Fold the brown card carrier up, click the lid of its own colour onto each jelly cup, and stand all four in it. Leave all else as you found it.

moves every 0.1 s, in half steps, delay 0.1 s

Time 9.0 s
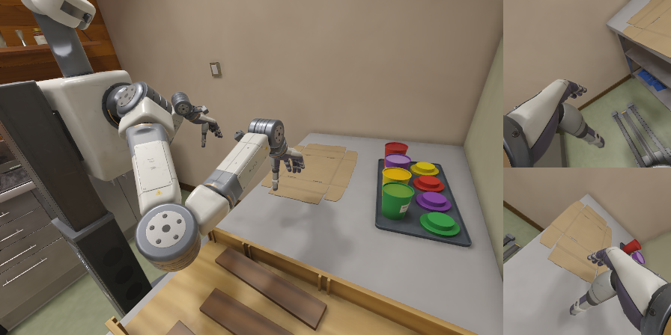C529 R512600406500600500555500583096t515488623i521606624m504606625r487607622l472604602e453570321 L441593496500600500445500417096t515512623i521394624m504394625r487393622l472396602e367601482

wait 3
Re497494500 L500502500e494494498
R500502500e494488500 Le488490495
Re492482501 Le484486494
Re492482501 Le484484494
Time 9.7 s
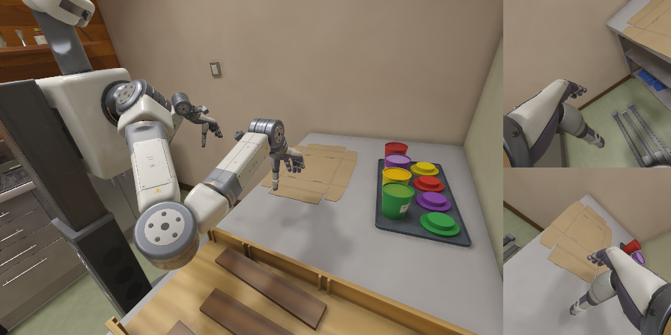C529 R512600406500600500555500583096t515488623i521606624m504606625r487607622l472604602e452568321 L441593496500600500445500417096t515512623i521394624m504394625r487393622l472396602e366600481

Re492478501 Le481482494
Re490476502 Le480478493
Re490472502 Le478476492
Re489472504 Le475472492
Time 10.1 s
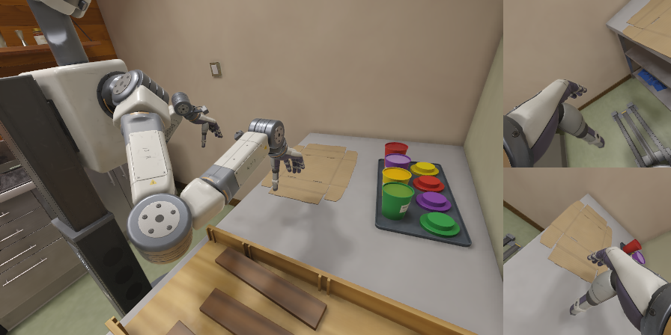C529 R512600406500600500555500583096t515488623i521606624m504606625r487607622l472604602e451564321 L441593496500600500445500417096t515512623i521394624m504394625r487393622l472396602e362596480

Re489468504 Le474470491
Re488466505 Le474466491
Re489466504 Le474464491
Re489466506 Le474464491
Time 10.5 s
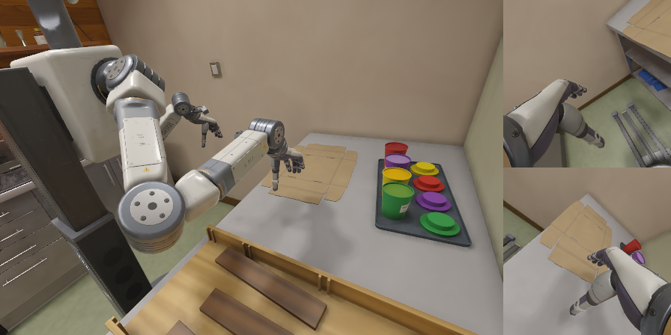C529 R512600406500600500555500583096t515488623i521606624m504606625r487607622l472604602e449557322 L441593496500600500445500417096t515512623i521394624m504394625r487393622l472396602e357589478

Re489466506 Le475464492
Re489466506 Le477462490
Re491466508 Le478460492
Re491466508 Le478460492
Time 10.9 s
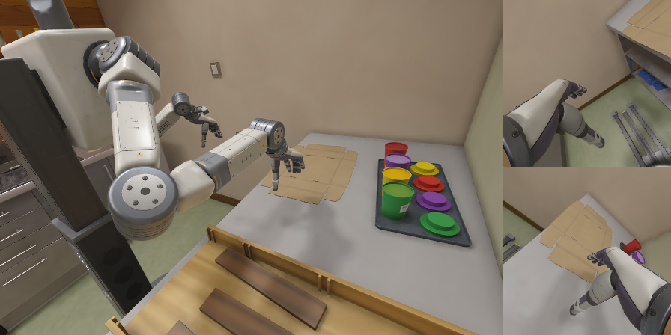C529 R512600406500600500555500583096t515488623i521606624m504606625r487607622l472604602e447551323 L441593496500600500445500417096t515512623i521394624m504394625r487393622l472396602e353582477

Re493466508 Le480460493
Re493466508 Le481460491
Re492468509 Le482460493
Re494468510 Le484458491
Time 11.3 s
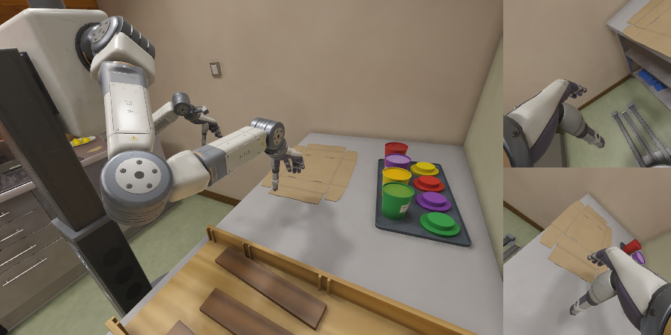C529 R512600406500600500555500583096t515488623i521606624m504606625r487607622l472604602e445544324 L441593496500600500445500417096t515512623i521394624m504394625r487393622l472396602e349574475

Re494468510 Le485458493
Re495468509 Le487458494
Re496468510 Le488458495
R500498500e496472510 L500498500e491464495
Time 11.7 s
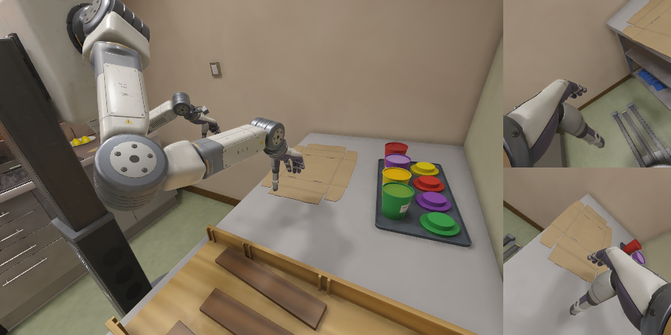C529 R512600406500600500555500583096t515488623i521606624m504606625r487607622l472604602e445538326 L441594496500600500445500417096t515512623i521394624m504394625r487393622l472396602e346566474

Re496478507 Le493470496
Re498484506 Le494478498
Re499486504 Le497482497
hold
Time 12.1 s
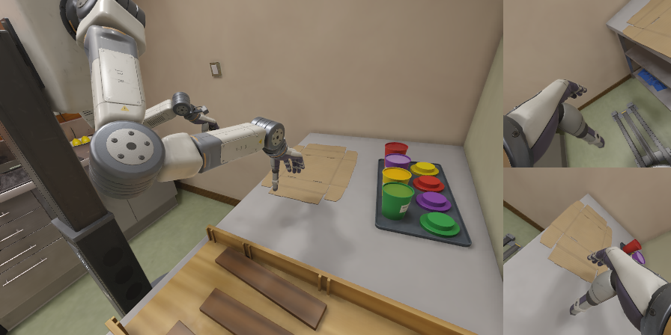C529 R512600406500600500555500583096t515488623i521606624m504606625r487607622l472604602e444535328 L441593496500600500445500417096t515512623i521394624m504394625r487393622l472396602e345561473

R500498500e499494502 Le498492499
hold
hold
hold
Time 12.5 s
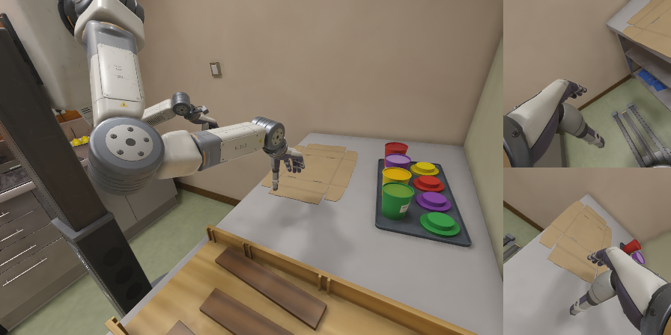C529 R512600406500600500555500583096t515488623i521606624m504606625r487607622l472604602e444534328 L441593496500600500445500417096t515512623i521394624m504394625r487393622l472396602e345560473

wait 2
B502500497
R500500500 B504500490
B508500482
B512500474
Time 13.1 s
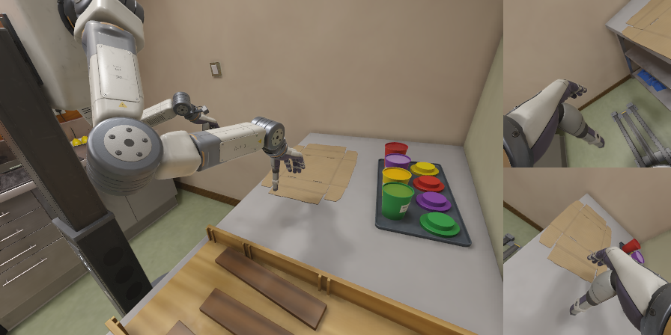C529 R512599405500600500557500582096t515488623i521606624m504606625r487607622l472604602e443534327 L443593495500600500443500418096t515512623i521394624m504394625r487393622l472396602e348560475

B517500466
B520501458
B524502451
B528503445
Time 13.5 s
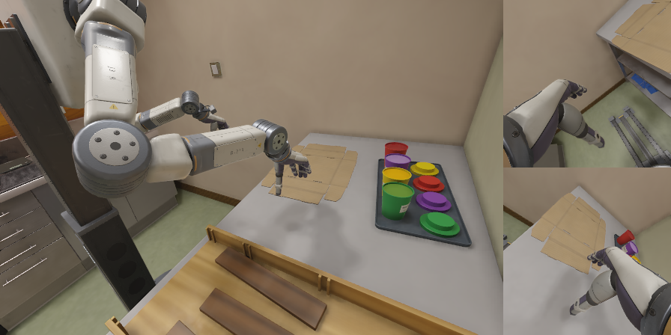C529 R515600396500600500565500576096t515488623i521606624m504606625r487607622l472604602e438534326 L456593493500600500435500424096t515512623i521394624m504394625r487393622l472396602e360560484

B532504439
B535506433
B537509428
B540512424
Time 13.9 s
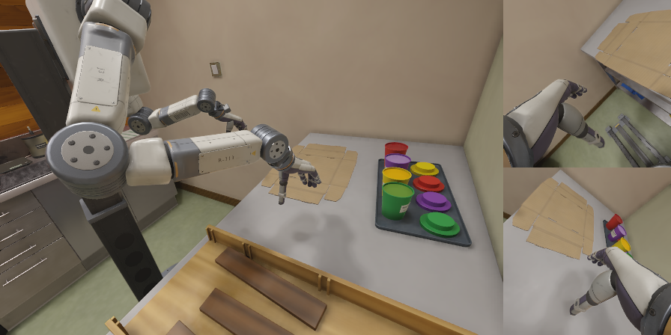C529 R517600382500600500578500563096t515488623i521606624m504606625r487607622l472604602e428534329 L477593489500600500422500437096t515512623i521394624m504394625r487393622l472396602e381560498

B543515420
B544518418
L502500501 B544521415
B544524413
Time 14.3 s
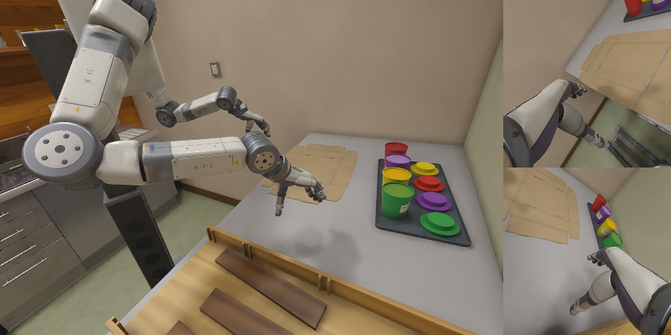C529 R514600369500600500590500543096t515488623i521606624m504606625r487607622l472604602e414534337 L499593482500600500410500457096t515512623i521394624m504394625r487393622l472396602e409560513

B543527413
B542530411
B539533412
B536534414
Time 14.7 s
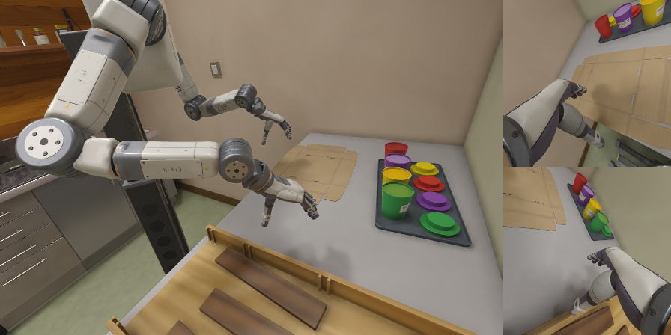C529 R504600358500600500598500519096t515488623i521606624m504606625r487607622l472604602e399534354 L518593471500600500402500481096t515512623i521394624m504394625r487393622l472396602e438560525

B533535416
B529535419
B525534424
B522533427
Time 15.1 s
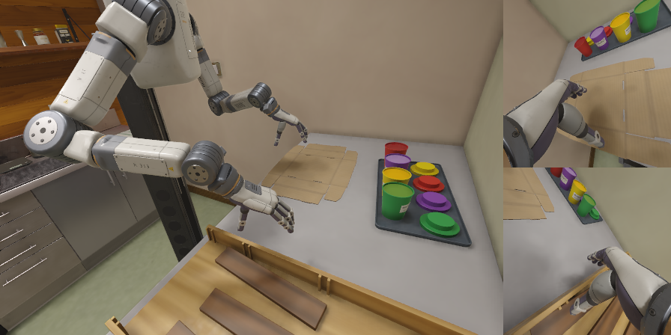C529 R486600354500600500600500493096t515488623i521606624m504606625r487607622l472604602e385534374 L529593460500600500400500507096t515512623i521394624m504394625r487393622l472396602e462560532

B517531432
B514529438
B511526445
B509523450
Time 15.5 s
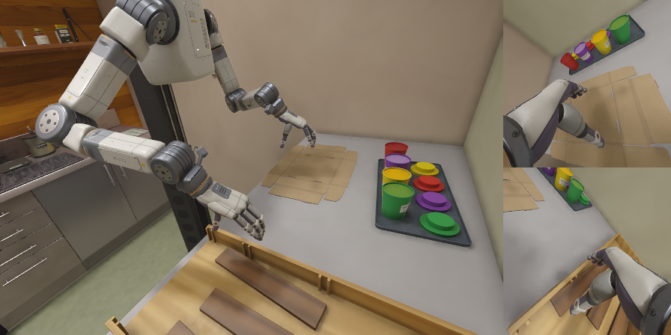C529 R472599355500600500597500477096t515488623i521606624m504606625r487607622l472604602e374534393 L532593452500600500403500523096t515512623i521394624m504394625r487393622l472396602e479560534

B507519457
B505516465
B503512473
B502509481
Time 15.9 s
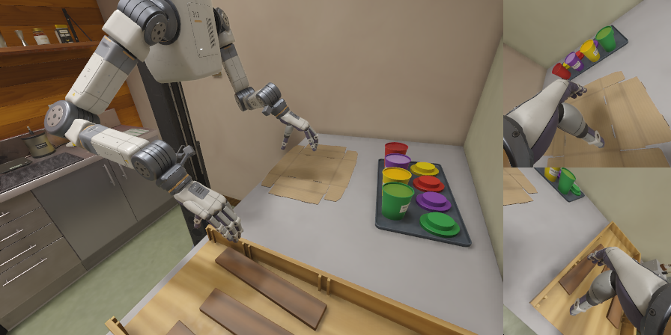C529 R461600357500600500594500465096t515488623i521606624m504606625r487607622l472604602e369534405 L532593446500600500406500535096t515512623i521394624m504394625r487393622l472396602e488560534

B501505489
hold
hold
hold
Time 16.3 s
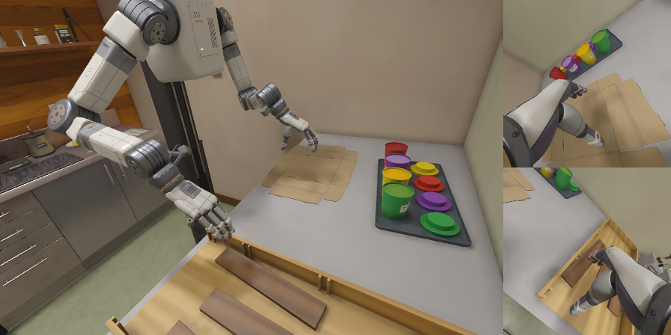C529 R458600358500600500593500463096t515488623i521606624m504606625r487607622l472604602e367534408 L531593445500600500407500537096t515512623i521394624m504394625r487393622l472396602e489560534

hold
hold
R529504522499500507500 L524506524506504505500t500497501i500503501m500504500r500504500l500502501
R560508544500502516500 L549514545512506508500t500489501i500512501m500512500r500512500l500509505
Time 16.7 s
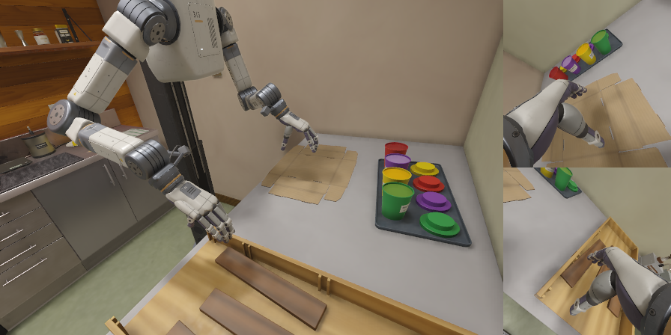C529 R458600358500600500593500463096t515488623i521606624m504606625r487607622l472604602e368535408 L531593445500600500407500537096t515512623i521394624m504394625r487393622l472396602e490560535

R587510562500504521500 L573522563516508512500t500488501m500512500r500512500l500508504
R594510565500504524500 L577524567517510514500t500488500i500511500m500512500r500512500l501507503
R593512567500504524500 L580524569519510514500t500497500i500501500m500501500r500506500l501505502
R594512568500504524500 L577524569519510514500t500484501i500508501m500505500r500505500l500503501
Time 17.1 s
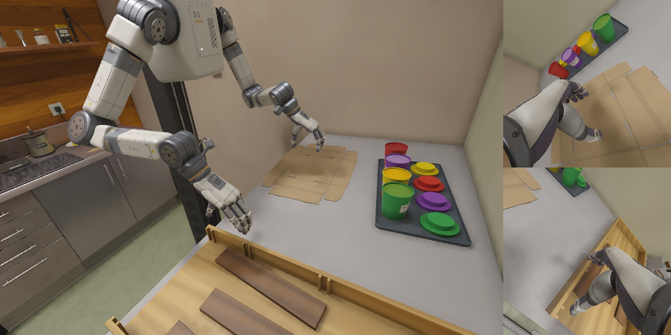C529 R473602369486599500591513461096t515488623i521606624m504606625r487607622l472604602e384547408 L544597457492599511410488542074t515498624i521409626m504409625r488408622l473408608e499557541

R593512567502504523500 L576522568518510513500t500494500i500502500m500502500r500502500e554474526
R596512567500504521500 L577522569518510513500t501482499i500509500m500506500
R596514567500504524500 L579524571519510514500t500505499i500500499m500501500
R596514567500502524500 L577526569519510514500
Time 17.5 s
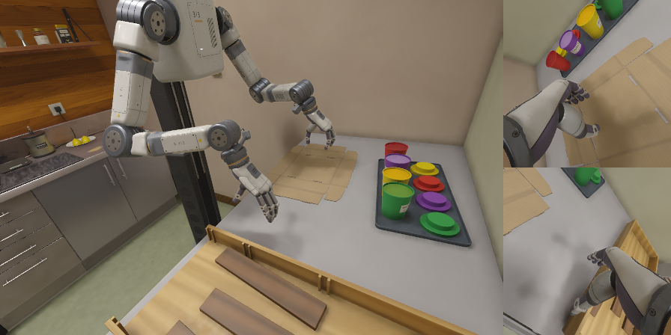C529 R491604382471596501587527458096t515488623i521606624m504606625r487607622l472604602e406557409 L559602471485596524415475546056t516484625i521415626m504412625r488411622l473412610e509552545

R596514567500502524500 L579526568519510514500
R593514567500504521500 L579524568518510513500
R594514568500504521500 L577524567518510513500i500499500
R596514567502504523500e628490510 L579524568518510513500
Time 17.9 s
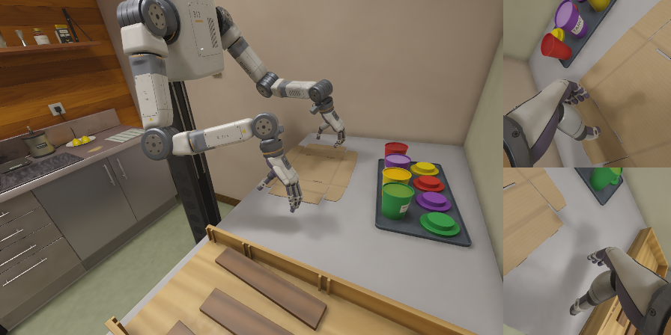C529 R508607394456590503580540456096t515488623i521606624m504606625r487607622l472604602e431560413 L574606484478590538421461547067t515494624i521412625m504412625r488411622l473412610e518546544

R597516568500502524500e631474489 L579526568521510513500
R594516563499502523500e630460480 L579526565519512511500
R586516556499504520500e621460504 L572524557516510512500
R574512548501504517500 L562520551515508510500
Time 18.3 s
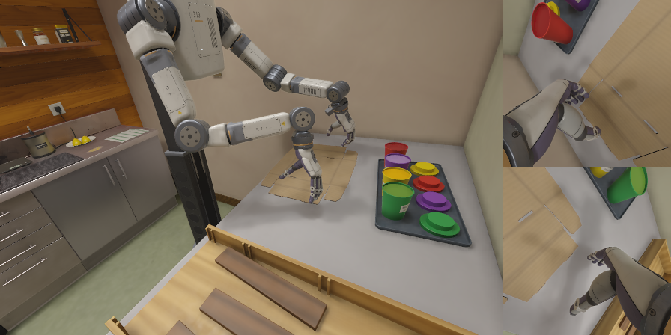C529 R526609407443582503572552455096t515488623i521606624m504606625r487607622l472604602e457554412 L588611498473582550428448547067t515494624i521412625m504412625r488411622l473412610e527539538

R548508533 L539512534510506506500
R523502517502500504500 L518506518
hold
R497500500
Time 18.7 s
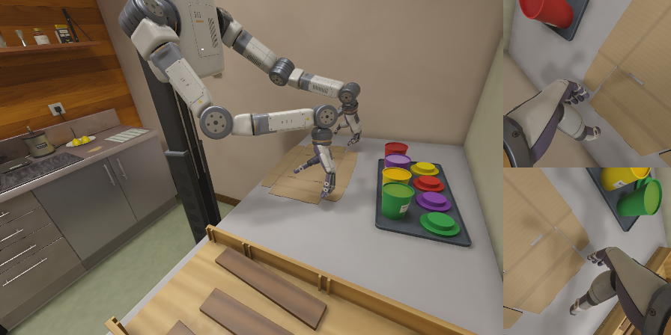C529 R535610413437578505568558455096t515488623i521606624m504606625r487607622l472604602e466550416 L596613504472578556432443546067t515494624i521412625m504412625r488411622l473412610e531535533

hold
hold
hold
hold
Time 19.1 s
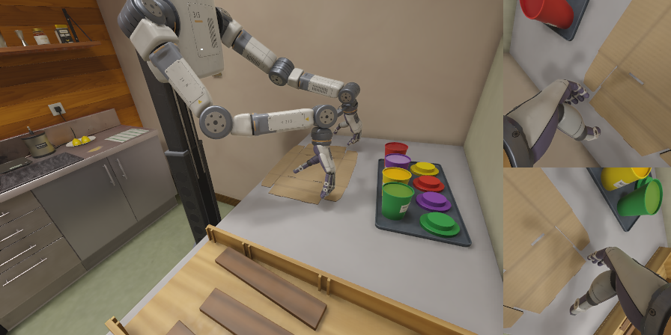C529 R535611413437578505568558455096t515488623i521606624m504606625r487607622l472604602e466550416 L596613504472578556432443546067t515494624i521412625m504412625r488411622l473412610e531535534

R506518502 L506520505
R510536506 L509536508
R510542506 L508540507
R506530505 L502530501
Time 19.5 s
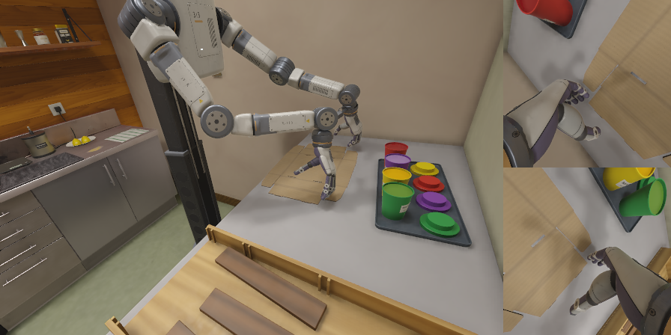C529 R535615413437578505568558455096t515488623i521606624m504606625r487607622l472604602e468550417 L596617505472578556432443546067t515494624i521412625m504412625r488411622l473412610e531533529

R501516508 L494518498500500500500
R493508515 L483508496
R477502509 L468504494
R457502500 L457502492
